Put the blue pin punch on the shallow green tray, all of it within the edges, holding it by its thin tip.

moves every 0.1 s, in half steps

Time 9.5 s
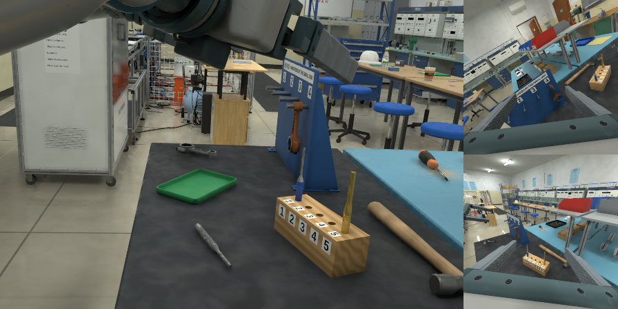C517 R516512379555528578579513440128e419522274 L498518522594530485475534409128e374505591

R498498499 L498498499
R498508520
R502522551496500501496
R504538582493500504500
R507546602488502505484
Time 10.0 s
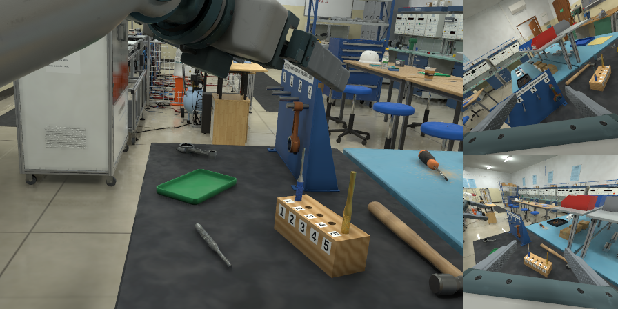C517 R517517388555532578579512440110e424525278 L498518522594531485475534409128e374505591

R509554608483502508500
R509556610481502509475
R511558609476504510500
R512562607474504511470
R513566603471504513500
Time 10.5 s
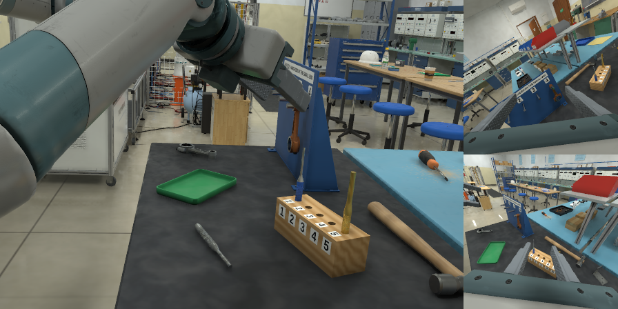C517 R520530413553548570577508436053e443533296 L498518522594531485475534409128e374505591

R516568600469504514477
R519572595467504516500
R520574591467504516500
R522572579471504513500
R524566563479502509500
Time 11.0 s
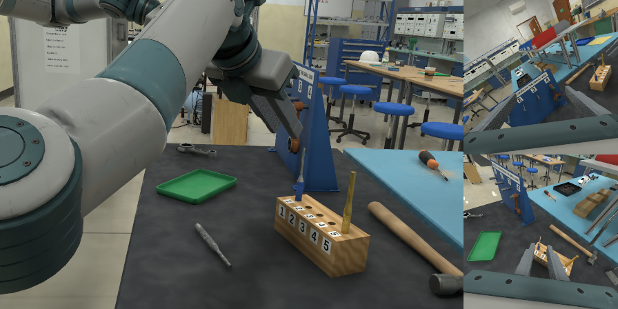C517 R525547433548568555574501433031e461534322 L498518522594531485475534409128e374505591

R520546541488502505500
R510526517
hold
R499500498
hold
hold
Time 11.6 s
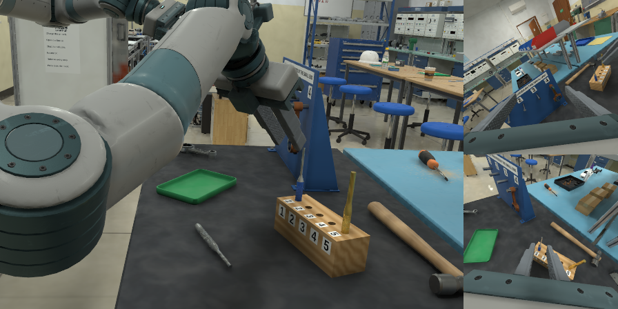C517 R528552437548571552574500433031e464535329 L498518522594531485475534409128e374504591

hold
hold
R497496497
hold
R497496497
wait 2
R509518511
R522538525500500500492
R528552533e505518535
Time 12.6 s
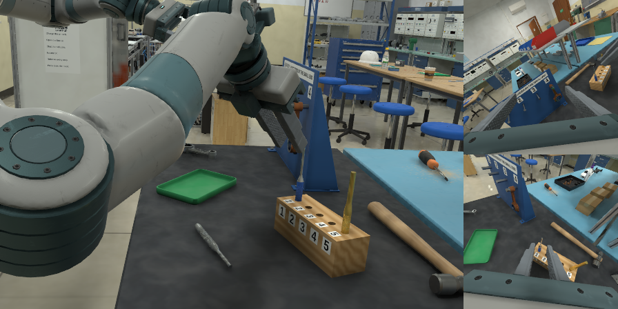C517 R529554439547571553574500433022e464536331 L498518522594531485475534409128e374505591

R529548531
R524540525
R517532519
R509518511
R503506503501500498497
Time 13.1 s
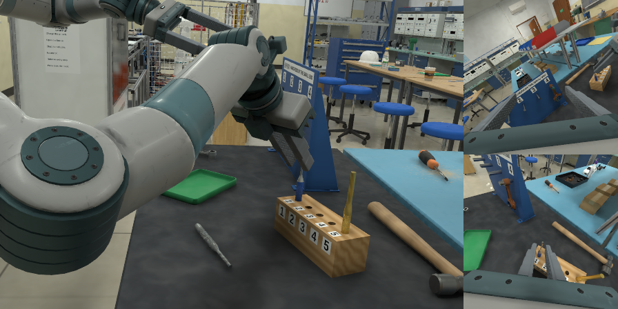C517 R534563445547571552574500433023e465539337 L498518522594531485475534409128e374505591

R500500500
hold
R499498498500500500480
hold
hold
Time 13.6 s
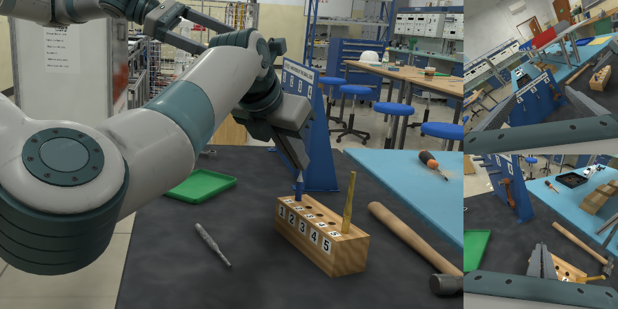C517 R535564445548571552574500433003e465540337 L498518522594531485475534409128e374505591

R497496497
R497484497
R497468497
R498450499
R498438499
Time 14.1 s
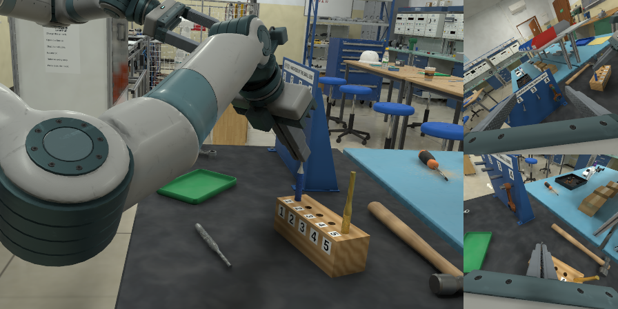C517 R535558445548571552574500433003e466537337 L498518522594531485475534409128e374505591

R498430499
R499428498
R499446498
hold
hold
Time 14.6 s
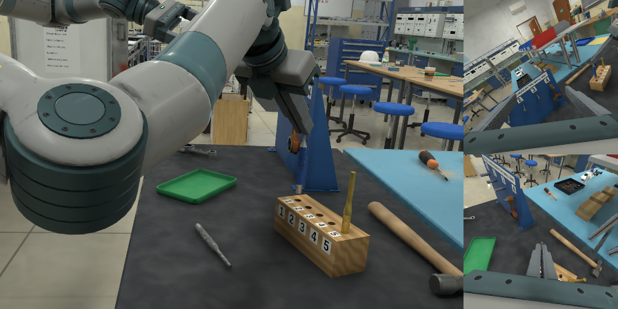C517 R535547445547571552574500433003e469531338 L498518522594531485475534409128e374505591

hold
R486490504491488489500
R473486515481474478500
R458486525470460467500
R448492531461450460500
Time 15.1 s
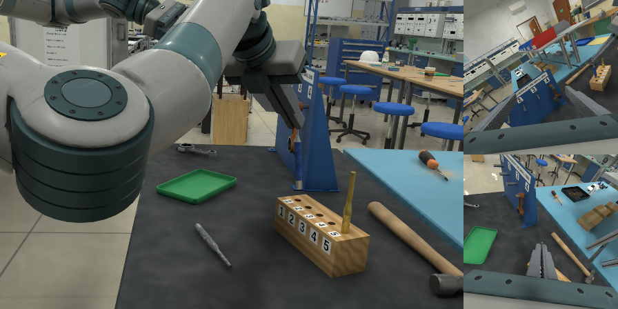C517 R530546448549571551583481447003e470528338 L498518522594531485475534409128e374505591

R440504535454440456500
R437514539451436453500
R436528542449434452500
R436536544449432451500
R433542546447432452500
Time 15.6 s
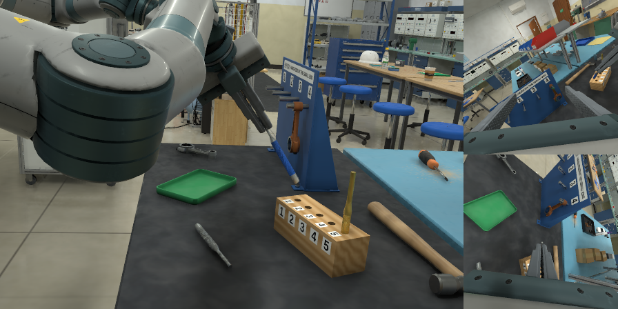C517 R517551457551571548580440505003e473521342 L498518522594531485475534409128e374505591

R434548544447432452500
R434552544446434454500
R433558546446432454500e516466552
R433558546445432453500
R431560545444432455500
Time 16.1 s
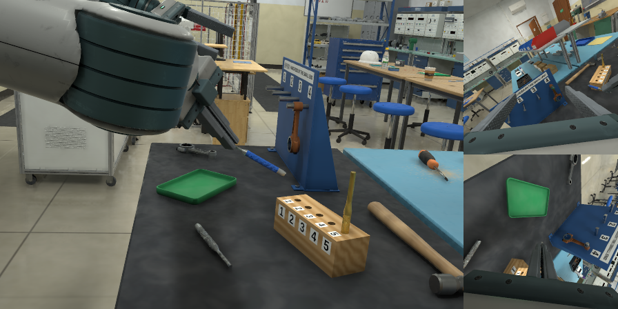C517 R503564468553572545536433565003e476515352 L498518522594531485475534409128e374504591

R431558545444434455500
R431556545444434455500
R431556547443432457500
R431554547443432459500
R433550546447436460500
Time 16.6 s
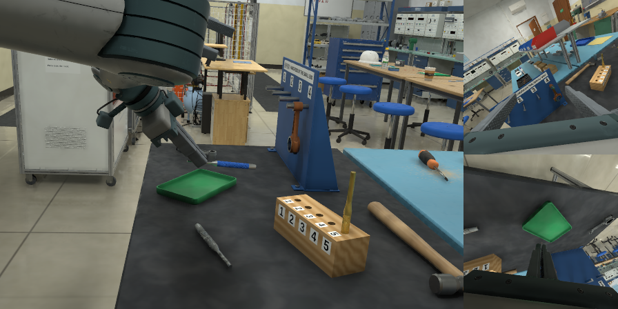C517 R488577479555573542476466591003e479507371 L498518522594531485475534409128e374505591

R436546542450440463500
R444542536455448469500
R455538529463458475500
R470526517477474485500
R486512506490486493500
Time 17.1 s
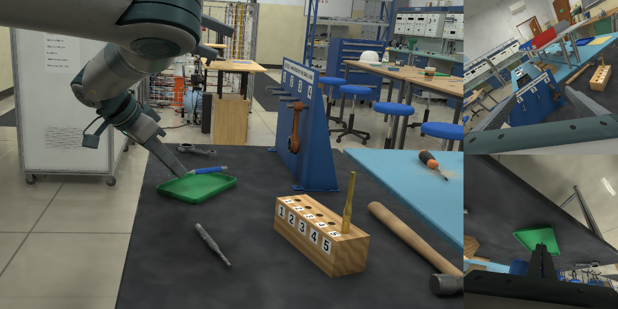C517 R478586486556573539443499582003e476501391 L498518522594531485475534409128e374505591

hold
hold
R499496498
R499498498
R497508497
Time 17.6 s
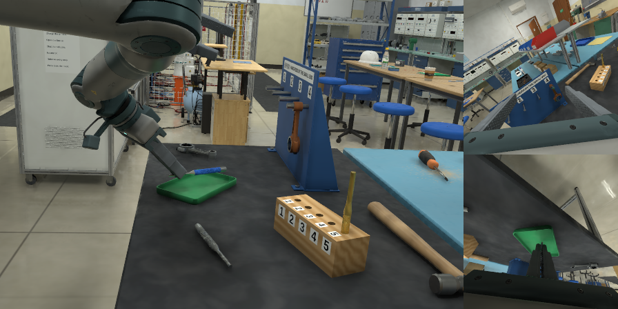C517 R478586486555574539442500582003e476501391 L498518522594531485475534409128e374505591

R497520497
R497526497
R498524499
R499520498
R499514498
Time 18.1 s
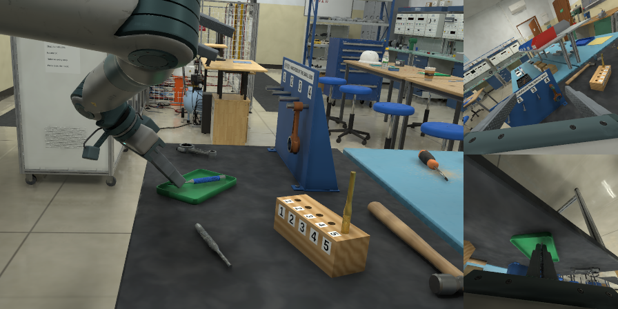C517 R478591486555574539442500582003e476505392 L498518522594531485475534409128e374505591

R499508498
hold
hold
hold
R499496498501500498515
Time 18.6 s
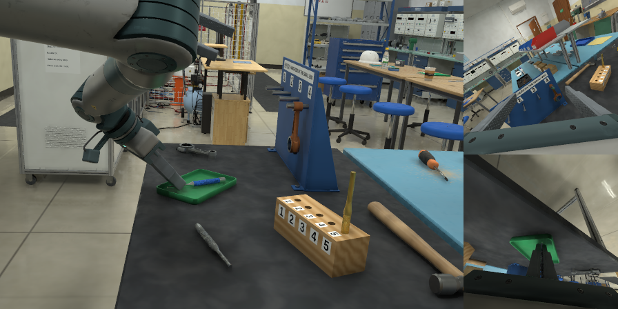C517 R478592486555573539442500582006e476506392 L498518522594531485475534409128e374505591

hold
hold
R498498499500500500500
R496496499
R495474496
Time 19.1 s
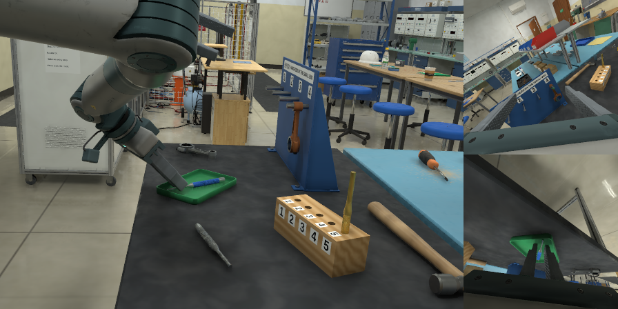C517 R478592486556573539442500582018e476506392 L498518522594531485475534409128e374505591

R492448492500500500518
R483418487
R474402480500500500527
R467394476
R464402473
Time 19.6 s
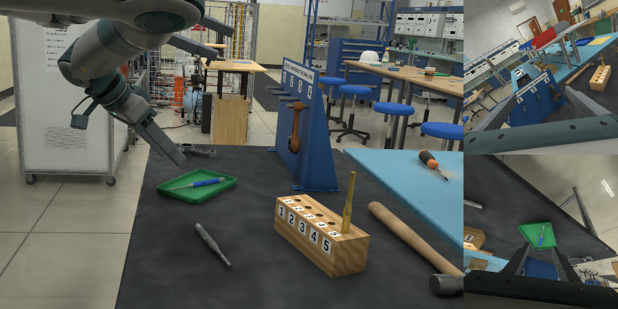C517 R473573483555573540442500581060e477494390 L498518522594530485475534409128e374505591

R472432480
R485466487
hold
hold
hold
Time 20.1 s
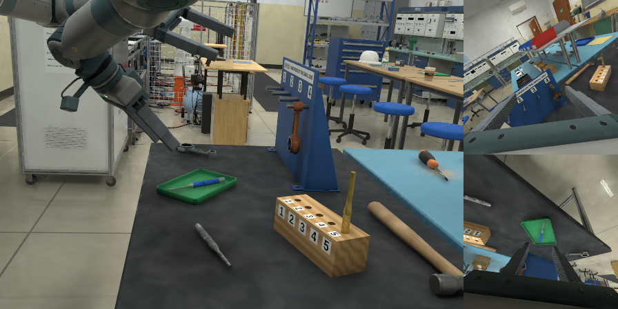C517 R471567481555573539442500582060e477488389 L498518522594531485475534409128e374505591

hold
hold
hold
hold
hold
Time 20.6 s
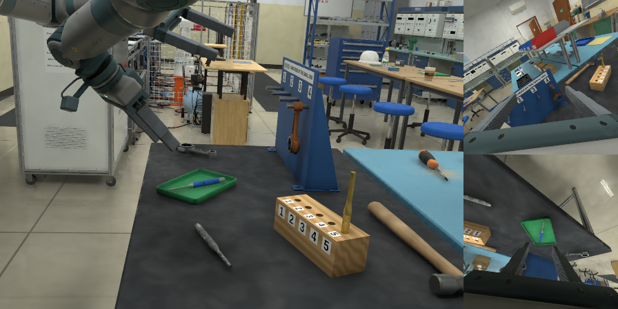C517 R471567481556573539442500582060e477488389 L498518522594531485475534409128e374505591

hold
hold
hold
hold
hold
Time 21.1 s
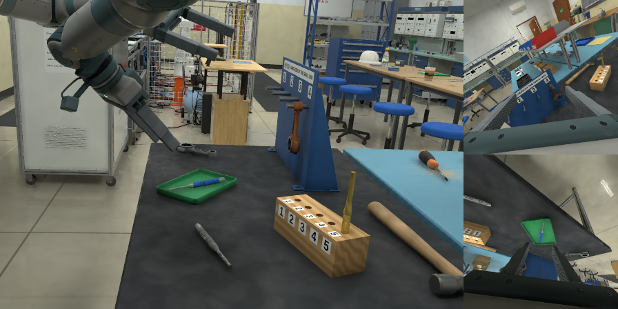C517 R471567481556573539442500582060e477488389 L498518522594531485475534409128e374505591

done
